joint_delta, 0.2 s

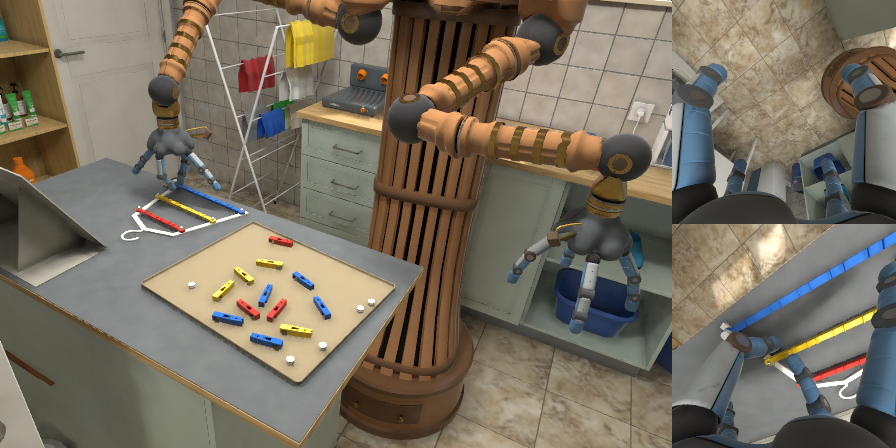R joints 99 103 -129 107 92 -49 2, 358 -712 63, 0 0 -100, 100 2 0, 20, tips 0 -20 179, 143 0 160, 0 19 178, -142 0 161. L joints -41 71 92 116 -72 -97 16, 580 376 150, 0 0 -100, 0 -100 0, 195, tips 0 110 179, 110 0 179, 0 -110 179, -110 0 179. Torso joints 455. Base. Camera 1440 141 704, -83 -25 -50, -32 94 6

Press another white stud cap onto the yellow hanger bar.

R441498506509492494603501t500500500i502500498m500500500r497500497 L500501499501499499499500 T499 B500500500
